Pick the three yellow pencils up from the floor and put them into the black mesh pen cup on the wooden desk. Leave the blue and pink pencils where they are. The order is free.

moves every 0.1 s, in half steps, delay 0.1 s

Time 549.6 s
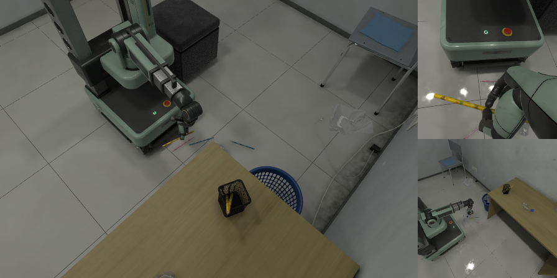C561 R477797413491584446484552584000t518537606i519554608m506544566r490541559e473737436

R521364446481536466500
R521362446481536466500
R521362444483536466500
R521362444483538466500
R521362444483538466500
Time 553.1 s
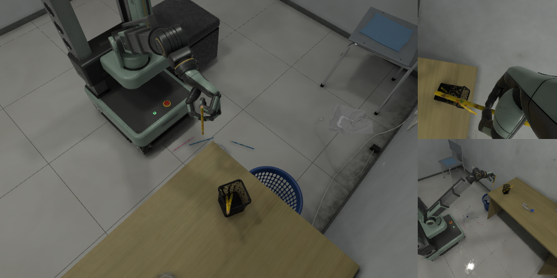C561 R503659347489555417599500487000t519536606i519554608m506544567r490541560e472643407

R558500407492500500500
R572502388490500500500
R579502378490500500500
R581502372490500498500
R581502372488500498500
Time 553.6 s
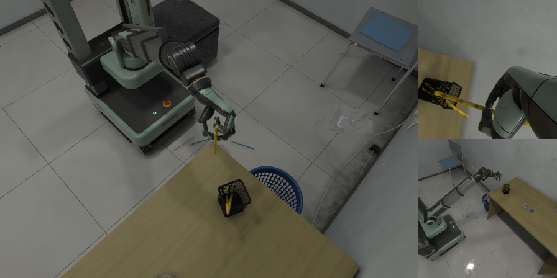C561 R515659328489551415599500486000t519536606i519554608m506544567r490541560e484643389

R577508378490500498500
R570516390492500498500
R550540417500500496500
R529560445508500494500t500503499i501496498
R511578470516500492500t500502499i500497498
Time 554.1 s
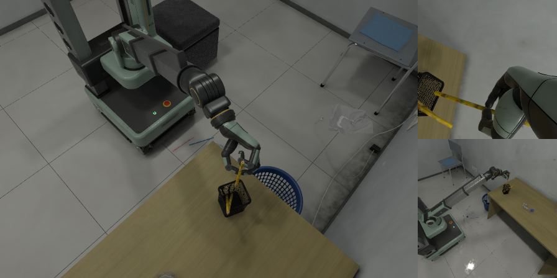C561 R529662307489548413599497486000t519536606i519554608m506544567r490541560e496648371

R504584484518500492500
R502590488520500492500
R500588490520500492500
R500582492518500492500
R500568494516500492500
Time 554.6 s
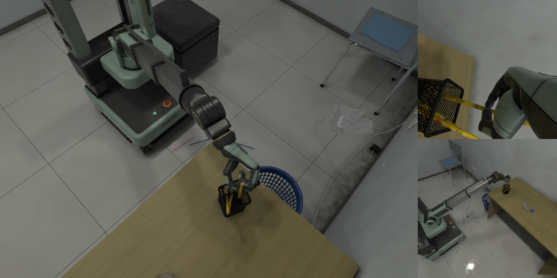C561 R530678304492557418599494486000t518536606i519554608m506544567r490541560e495658367

R500546496
Ri500498499
Rt500501500i500499500
Rt500499500i500501500
hold
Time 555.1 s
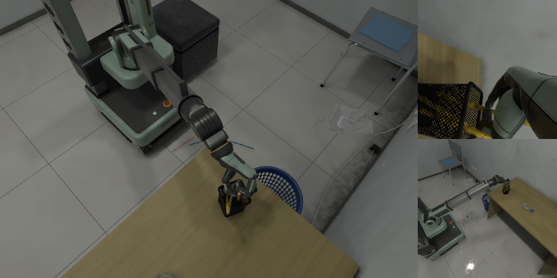C561 R530687303494563422598491485000t518536606i519554608m506544567r490541560e494664364

Rt500498500i500501500
Rt500497500i500504500m500500501r500500501
Rt500494500i499508500m500500502r500499503
Rt499491501i498511500m500500502r500499504
Rm500500502r500499504
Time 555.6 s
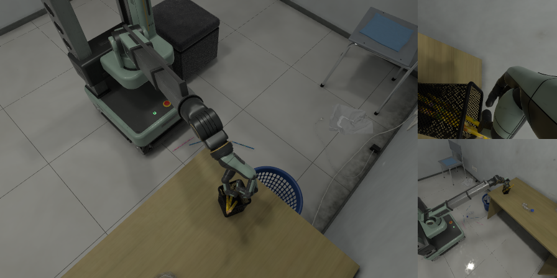C561 R530687303494563422599491485005t518532606i518560608m506544569r490541562e494664364

Rt499497500i499505500m500500502r500500503
Rm500499505r500500502
hold
hold
R500488516t500501500i500499500
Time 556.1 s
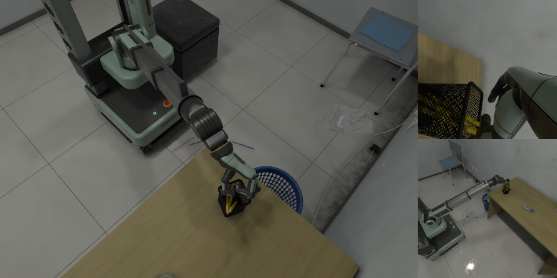C561 R530687303494563422599491485013t517527607i517567608m506543573r490540566e494664364

R499476536
R489458564
R474446587t500498500i500502500
R450440597t500496500i500504500
R426440600t500498500i500501500
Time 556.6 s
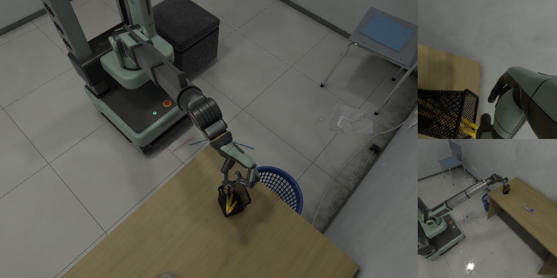C561 R529682311494563422599491485012t517527607i517566608m506543574r490540566e493660371

R410442598t499496500i499503500
R400444596t500499500i500501500
R402446592t499495500i499505500
R408450586t500499500i500501500
R424456572t499496500i499504500
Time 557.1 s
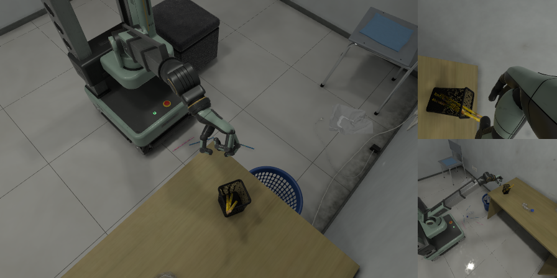C561 R510670332494563422599491485020t517522607i517572608m506543574r490540566e474650393

R441466553t499495500i499506499
R463480533
hold
Ri500501500
Rt500499500
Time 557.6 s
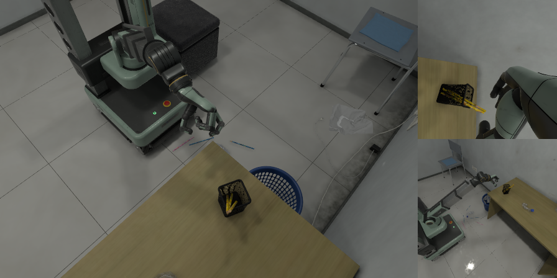C561 R501665340494563422599491485029t516517607i516578607m506543574r490540566e467647400

hold
hold
hold
hold
hold
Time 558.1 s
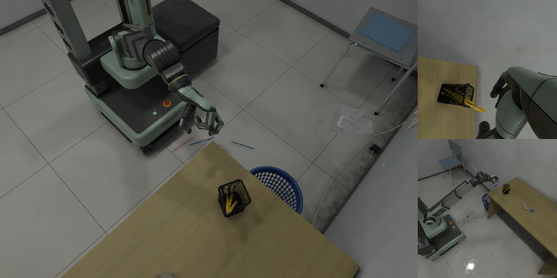C561 R501665341494563422599491485029t516516607i516578608m506543574r490540566e467647400

hold
hold
hold
hold
hold
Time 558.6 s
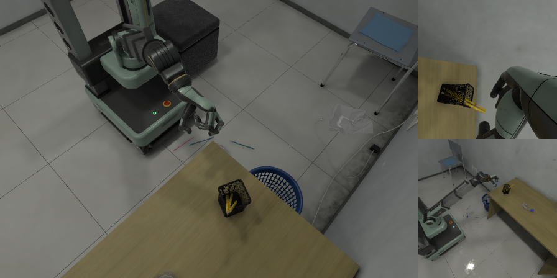C561 R501665341494563422599491485029t516516607i516578608m506543574r490540566e467647400

done
